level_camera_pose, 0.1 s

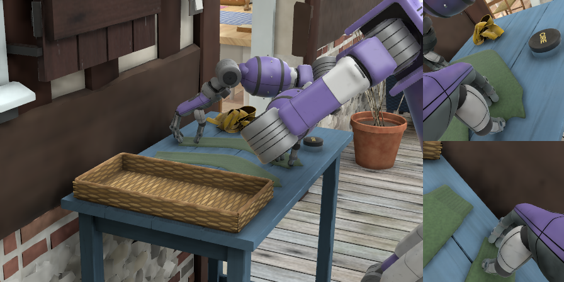R -57 650 1929, -3 100 0, -100 -3 5, 30, tips 15 24 124, 21 69 125, 4 69 125, -12 70 122. L 208 650 1771, -1 100 3, 50 3 -86, 30, tips 15 -25 124, 21 -69 125, 4 -69 125, -12 -70 122. Base. Camera 1450, 0 32 95, 100 -1 0
R486662732497600500400497505030t500500500i500500500m500500500r500500500 L552662693499600503550503414030t500500500i500500500m500500500r500500500 B500500500

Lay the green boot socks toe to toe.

R486664732497600500400497505030t500499500i500499500 L552664693498600503550503414030t500501500i500500499m500501500
